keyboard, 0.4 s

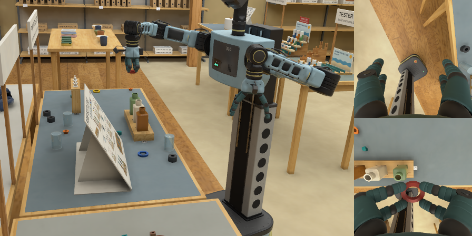R -198 501 1921, 0 100 1, -25 -1 97, 20, tips 19 -18 108, 19 18 109, -19 19 109, -19 -18 108. L 298 499 1412, 0 100 -1, -99 0 10, 112, tips 19 66 131, 19 -66 131, -19 -66 131, -19 66 131. Base. Camera 728, 2 35 94, 100 -5 0

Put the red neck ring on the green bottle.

R> d14 f22 s29 x15 thumb 0 0 1 index 0 -1 -1 L> s1
